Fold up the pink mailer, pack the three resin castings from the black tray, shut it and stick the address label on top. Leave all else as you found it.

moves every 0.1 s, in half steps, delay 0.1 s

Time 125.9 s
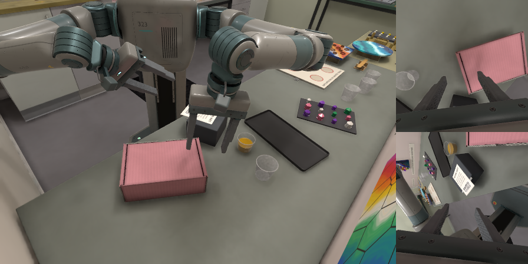C543 R481593404565557550431572507070e356572390 L514609351487599499401487495083e582561408

R554574517531504465500 L579492440499478516460
R538590494523504472500 L545496465499488509460
R521572487515504481500 L518498488499494502460
R508544491 L504496498498498499465
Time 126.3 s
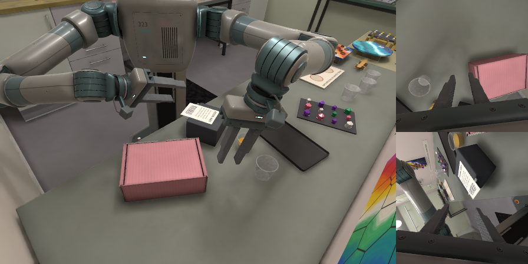C543 R489603406575536556445581521070e358593391 L526608342479598497404479484020e587563412

hold
R500504500500500500500
R500502500
hold
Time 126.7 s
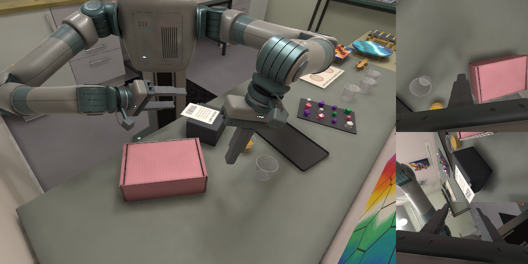C543 R490607406576533556448582523070e359600393 L526608342479598496404479483000e588563412

hold
hold
R518510505e514502493
R536524507e532510488
R554534510e547518484
